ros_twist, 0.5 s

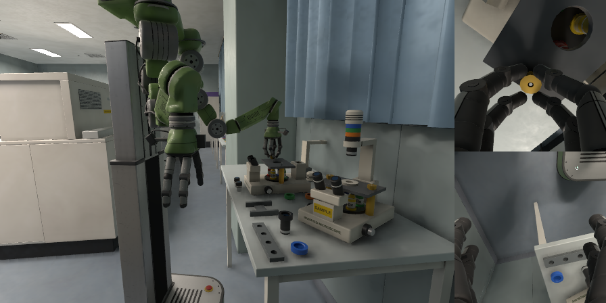R 232 -446 1006, 0 0 -100, 0 100 0, 126, tips 18 -74 147, 18 74 147, -18 74 147, -18 -74 147. L 476 276 958, 0 0 -100, -64 -77 0, 6, tips 18 10 147, 18 -11 147, -18 -11 147, -18 11 147. Base. Camera 410 -980 1195, -14 98 -17, 99 14 -2

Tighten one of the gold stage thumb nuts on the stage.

right_twist: {linear: {x: 0.000, y: 0.000, z: 0.000}, angular: {x: 0.00, y: 0.00, z: 0.00}}
right_gripper: {position: 0.126}
right_thumb: {thumb_x: 0.000, thumb_y: 0.000, thumb_z: 0.000}
right_index: {index_x: 0.000, index_y: 0.000, index_z: 0.000}
right_middle: {middle_x: 0.000, middle_y: 0.000, middle_z: 0.000}
right_ring: {ring_x: 0.000, ring_y: 0.000, ring_z: 0.000}
left_twist: {linear: {x: -0.001, y: 0.000, z: -0.012}, angular: {x: 0.00, y: 0.00, z: -0.61}}
left_gripper: {position: 0.000}
left_thumb: {thumb_x: 0.000, thumb_y: -0.009, thumb_z: -0.004}
left_index: {index_x: 0.000, index_y: 0.019, index_z: -0.007}
left_middle: {middle_x: 0.000, middle_y: 0.015, middle_z: -0.005}
left_ring: {ring_x: 0.000, ring_y: -0.019, ring_z: -0.007}
cmd_vel: {linear: {x: 0.000, y: 0.000}, angular: {z: 0.000}}
